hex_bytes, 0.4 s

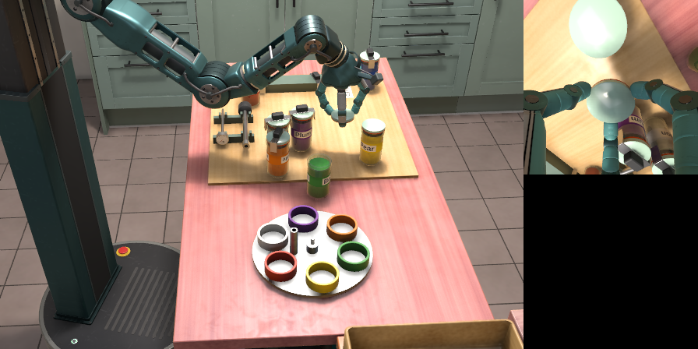R 179 838 1308, 9 100 3, -91 9 -42, 49, tips 0 -33 152, 29 17 152, -28 16 152. Base. Camera 962, -1 61 79, 100 2 0

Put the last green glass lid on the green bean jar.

B1FB566E9800800800C41800800800800800800800800800800800800
